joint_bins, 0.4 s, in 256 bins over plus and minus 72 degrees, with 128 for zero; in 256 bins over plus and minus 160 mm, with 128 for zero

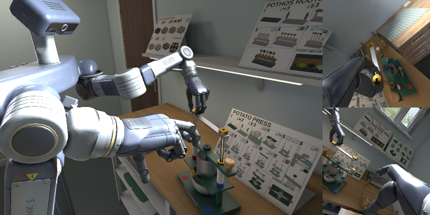R joints 79 62 -20 112 94 -100 -5, 379 -350 440, 36 24 -90, 84 34 43, 96, tips 15 -12 123, 24 105 124, 7 106 126, -10 40 66, -21 39 60. L joints -43 102 81 81 -63 -109 -97, 526 86 351, -1 0 -100, -40 92 1, 23, tips 18 -28 124, 24 -66 125, 6 -67 125, -10 -42 56, -22 -42 51. Torso joints 709. Base. Camera 358 -678 675, 4 93 -37, 100 -6 -6

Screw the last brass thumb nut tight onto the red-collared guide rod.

128 128 128 128 128 128 128 255 128 128 128 128 128 128 128 128 128 128 128 128 128 128 128 128 128 128 128 128 128 128 73 133 137 130 129 122 129 128 123 129 128 129 128 128 128 128 128 128 128 128
